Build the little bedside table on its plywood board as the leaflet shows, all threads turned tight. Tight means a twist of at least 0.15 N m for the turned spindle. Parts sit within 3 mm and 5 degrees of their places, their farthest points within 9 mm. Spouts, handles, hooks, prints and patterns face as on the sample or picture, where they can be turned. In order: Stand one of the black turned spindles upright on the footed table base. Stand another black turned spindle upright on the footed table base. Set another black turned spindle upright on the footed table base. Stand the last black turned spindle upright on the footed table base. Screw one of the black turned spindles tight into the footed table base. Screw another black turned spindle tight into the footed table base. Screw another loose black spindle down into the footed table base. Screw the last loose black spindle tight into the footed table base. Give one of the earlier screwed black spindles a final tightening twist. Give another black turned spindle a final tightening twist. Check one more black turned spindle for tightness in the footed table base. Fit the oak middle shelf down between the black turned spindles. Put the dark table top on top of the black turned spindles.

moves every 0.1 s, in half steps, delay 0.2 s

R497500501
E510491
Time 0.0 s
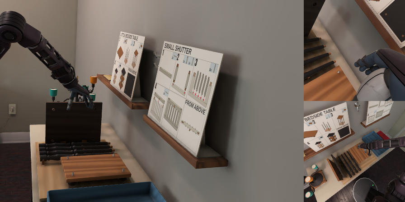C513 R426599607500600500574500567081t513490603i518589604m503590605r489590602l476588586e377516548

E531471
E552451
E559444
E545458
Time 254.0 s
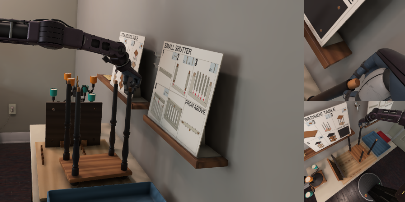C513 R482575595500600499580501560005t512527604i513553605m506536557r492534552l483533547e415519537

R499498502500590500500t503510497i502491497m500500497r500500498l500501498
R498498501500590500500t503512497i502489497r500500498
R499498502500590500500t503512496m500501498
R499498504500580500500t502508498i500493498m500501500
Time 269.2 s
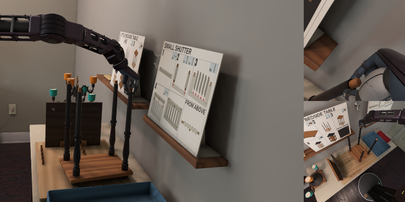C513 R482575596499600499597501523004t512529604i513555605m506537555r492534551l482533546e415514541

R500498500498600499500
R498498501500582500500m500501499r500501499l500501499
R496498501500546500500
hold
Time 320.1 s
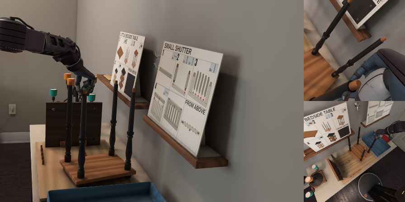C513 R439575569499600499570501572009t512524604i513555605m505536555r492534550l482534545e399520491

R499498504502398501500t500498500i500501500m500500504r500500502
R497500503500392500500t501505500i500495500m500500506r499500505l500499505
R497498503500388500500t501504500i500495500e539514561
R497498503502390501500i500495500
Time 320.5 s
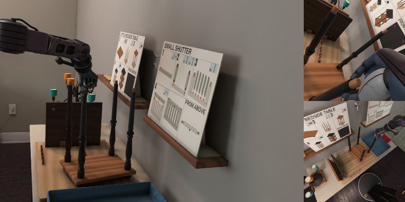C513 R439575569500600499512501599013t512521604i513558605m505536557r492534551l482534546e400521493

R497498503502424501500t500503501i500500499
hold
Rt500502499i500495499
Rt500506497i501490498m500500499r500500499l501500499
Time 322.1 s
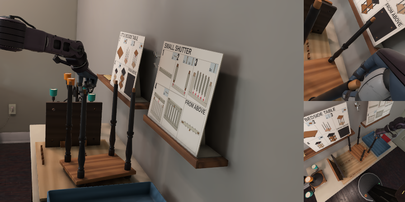C513 R439575569500600499550501587006t512526604i513552605m506536554r492534549l482533544e399519491

R498498501i502487496r500501499l500501499
hold
hold
Rt502511497i501488496r500501499
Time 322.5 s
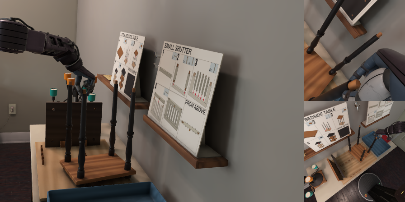C513 R439575569500600500580500560006t512526604i513552605m506537553r492535548l482534543e399520492

R496500501500492500500t501505499i501495499
R496500501500460500500t500499500i500501500r500499500
R496500501500426500500t500497500i500503500r500499501
R498500499500406500500t500495500i500504500
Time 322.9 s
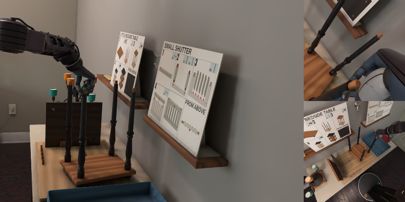C513 R439575569500600500577500563007t513525604i513553605m506537553r492536547l482535543e399520492

R498498499500402500500
R499498502500398500500t500497500i501502500
R497498503500394500500i500501500
R496498505502388501500t500506500i500494500m500499510r500499508l501498507
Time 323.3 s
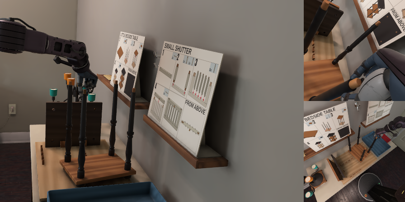C513 R439575569500600499527501596014t513521604i513557606m506537553r492535548l482535543e399520491

R497498503502388501500t500505500i499495500e539512567
R497498503502410501500t500505500i500494500l500499506e533500561
R497498503502450499500t500504500i500499499r500500502e517488534
R496500501501484498500t500500499i500497499
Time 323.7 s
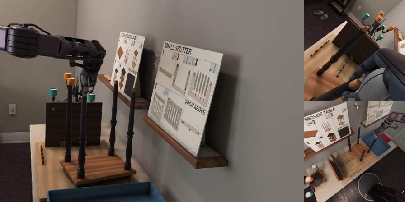C513 R439575569500600500457500590008t513525604i513555606m506536561r492534555l482533549e405524501

Rt500506498i501493498m500500499r500500499
R496498499498502499500t501510497i502487497m500500497r500500497l501500498
Rt501513496i502485495
R498498501500522500500t501511497i502487496m500500497
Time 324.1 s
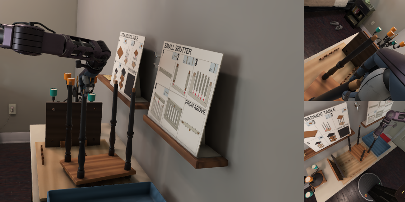C513 R439575569500600500445500584007t512525604i513553605m506536562r492534555l482533550e408522505

R496498501500556500500t501506499i501492498m500500497r500500498l500500498
R496498499500586500500t501505499i501494499r500500498
R496498499500598500500m500500497r500500498l500500498
R498500501501598498500t502507498i501492497r500500498l500500498
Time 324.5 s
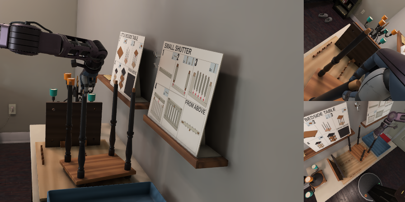C513 R439575569500600500466500594006t512525604i513553606m506537558r492534552l482533547e406522502

R499500502501596498500t502508498i501489497m500500497r500500498
R498500501500596500500t503510497i502488496r500501498l500501498
R498500501500594500500t502511497i502487496m500500498
R499498502501580498500t501506498i501492497r500500499e497490495
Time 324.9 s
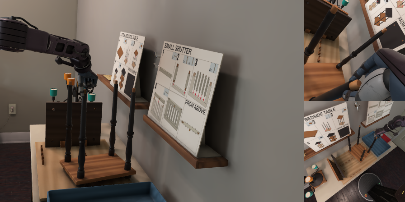C513 R439575569500600499530501595006t512526604i513553606m506537555r492533550l482533545e400519492

R499498502502548499500t500501500i500499500m500500501r500499501l500499501
R498498501500504500500t500498500i500502500l500499501
R496500499499456502500t500496500i500504500
R498500499498424499500t500494500i499506500m500500502r500500501l500500501
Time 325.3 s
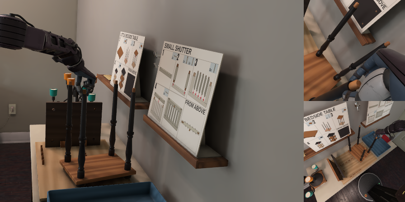C513 R439575569500600500568500573007t512525604i513554606m506537555r492533549l482533545e399517491

R500500500500410500500i500505499m500500504r500500502
R499498504501404498500m499500505l500500501
R498498506502402501500i501500500m499500505r500500502l500500501
R497498503502400501500t501505500i500496500r500501504l501500504
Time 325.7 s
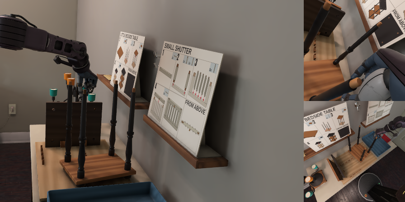C513 R439575569500600499525501597015t512520604i512560605m506536558r492533551l482533546e399518492

R497498503502398501500m500500502e537516560
R497498503502408499500i500495500
R497498503501442498500t500503500i500496500l500500501
Rt500503500i500496500
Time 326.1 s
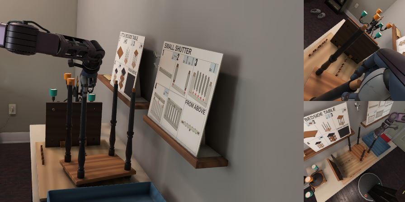C513 R439575569500600500460500592010t513524604i513557605m505536562r492534555l483533549e405522500

R496498499t500498500i500495500
R496498499500502500500i500497500
Rt500505499i500495499
R498500501500510500500t501511498i502491497m500500498r499500498l500500498
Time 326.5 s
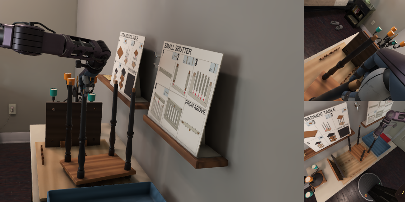C513 R439575569500600500445500584008t513524604i513554606m505536562r492534555l482533550e408522505

R498500501498542499500t501514496i502487495m500500497
R498500499498576499500r500500497l501500498e472486444
R496498499500594500500t502513496i502487496m500500497l501500498
R498498499501598498500r500500498
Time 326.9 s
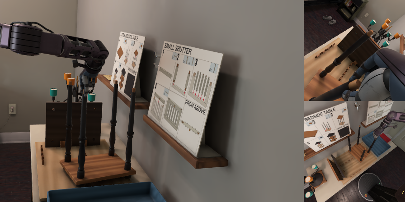C513 R439575569500600499461501592006t512526604i513552605m505536560r491534554l482533548e407522503

R498498501500598500500m500500497r500500498l500500498
R498498501500596500500r500500498l500500498
R497500503500592500500
R497500503501588498500m500500498r500500498l500501498
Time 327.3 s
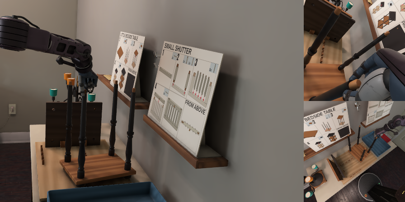C513 R439575569500600499524501597005t512527604i514553605m505536557r492534551l483533546e400519493

R498498501502562499500
R499498502502532499500
Rm500501498r500501498l500501499
hold
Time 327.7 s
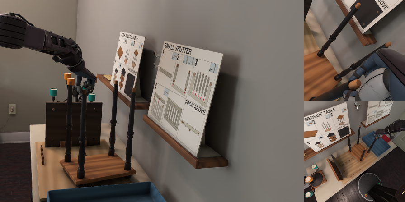C513 R439575569500600500568500574005t512527604i514553605m505537555r492534549l482534544e399517491

R498498501
Rt502507498i501492497
R498498501500498500500t500501500i500499500m500500501r500500501
R498498501500488500500t500498500i500502500
R498498501500468500500t500496500i500504500
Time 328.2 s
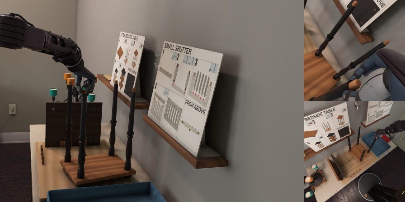C513 R439575569500600500569500572006t512526604i514553605m505538553r492535548l482535543e399517491

R498500501498450499500t500493500i500507500m500499502r500499501l500500501
R498500501500442500500t500493500i499507500m500499504r500498502l501498502
R498500501500448500500i499504500m500500505r500499505l500499504
R499498502501468498500m500500505l500499503
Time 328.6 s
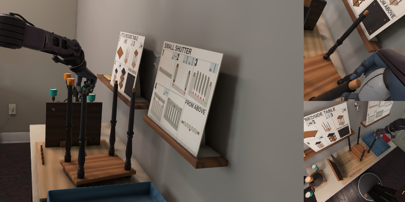C513 R439575569500600499551501586014t512521604i514559606m505537555r492534549l482535544e399517491

Rm500500504
R497498503500496500500m500500503r500501503l500500501
Rr500500502l500500501
Rl500500501
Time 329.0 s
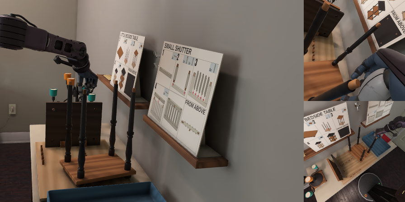C513 R439575569500600500533500594019t512518604i513561606m505536561r492533553l482533547e399517491

R498498501l500500503
R498480501
R498454501
R498442501
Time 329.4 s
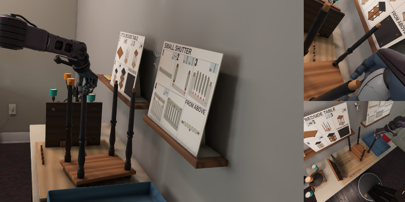C513 R439575569500600500533500595019t512518604i513561606m505537562r492533555l482533549e399518492

R496446501
R498464501
hold
hold
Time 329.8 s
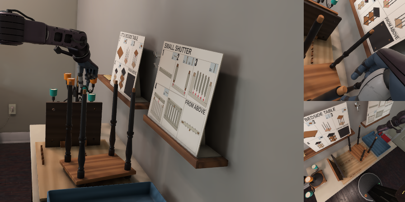C513 R439565569500600500533500595019t512518604i513561606m505537562r492533555l482533550e398515491

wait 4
R497500503
hold
hold
R498500501
hold
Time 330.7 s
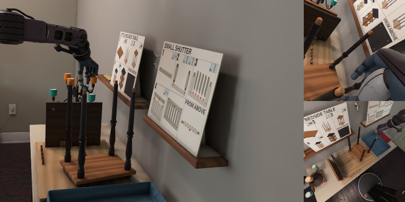C513 R439564569500600500533500595019t512518604i513561606m505537562r492533555l482533550e398514491

Rm500500501
Rt501495501i500506501m499501505r499500503
Rt500485502i501516501m499506524r499499516l501498508
Rt500477500i503523499m498528539r498517540l500504528
Rt500477498i502518498m499548536r498546543l496529540
Ri502512497m499547519r499550530l493554527
Ri503506499m499526504r500537508l493548509
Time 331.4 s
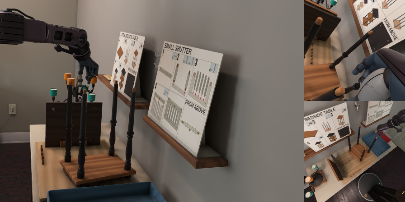C513 R439564569500600500533500595042t512504606i514577607m504542586r491533574l483531561e398514491

Rm500511499r500520499l498528495
Rl500510495
R498500501501502502500t500501500i500496501m500499500r500501499l501501499
R499500502502504509500t500508502i500493502m500495500
